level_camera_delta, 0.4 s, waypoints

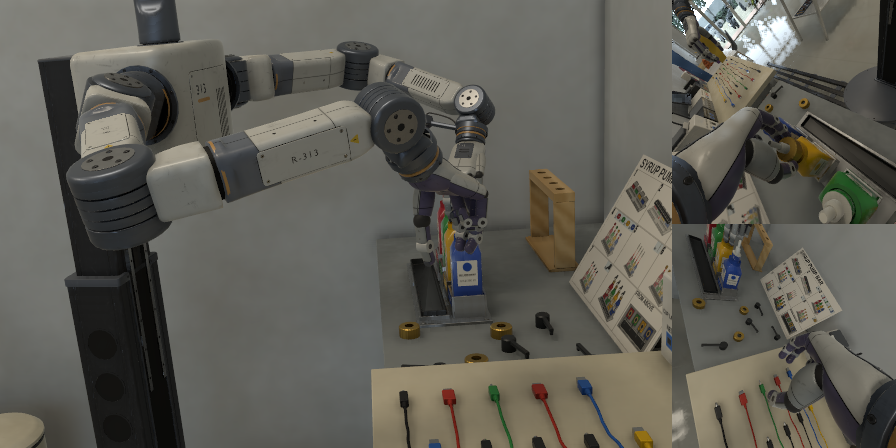R 124 316 1002, 0 100 0, 78 -1 63, 53, tips 15 13 124, 24 81 126, 7 81 125, -10 40 66, -21 39 59. L 213 401 1515, 0 100 0, 40 0 92, 34, tips 15 -21 125, 24 -71 126, 6 -70 125, -10 -40 66, -21 -39 59. Base. Camera 587, -2 26 97, 100 9 0

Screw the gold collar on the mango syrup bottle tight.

R500500500t500500500i500500499m500500500r500500499l500500500 L500500499500507500482t503471490i498513496m500511495r500500497l501499496
